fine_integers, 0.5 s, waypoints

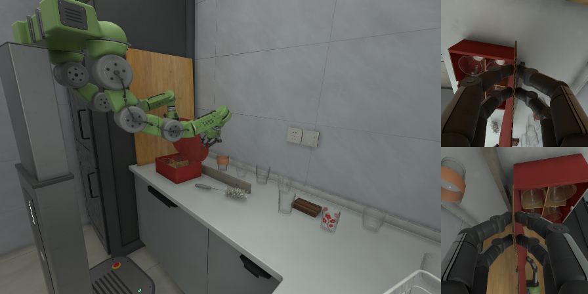R 622 -176 237, 17 59 -79, -96 27 0, 0, tips 18 -8 146, 18 7 146, -18 8 146, -18 -6 146. L 671 174 253, 0 -17 -99, 100 0 0, 0, tips 18 7 147, 18 -7 147, -18 -8 147, -18 7 146. Base. Camera -278 -951 554, 77 57 -27, 60 -80 4
62198,-17559,23699,-15486,20427,5320,0,1841,-790,14599,1842,678,14637,-1842,839,14598,-1842,-639,14610,67098,17449,25309,21288,21341,-1870,0,1820,720,14685,1842,-727,14654,-1842,-789,14661,-1842,688,14613,0,0,0

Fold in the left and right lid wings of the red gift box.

60039,-16490,23693,-11672,22289,3963,0,1843,-188,14326,1842,-252,14246,-1842,17,14281,-1842,325,14150,65205,17117,25323,17263,24426,-1472,0,1820,5,14387,1842,127,14289,-1842,115,14282,-1842,-195,14221,3,2,2
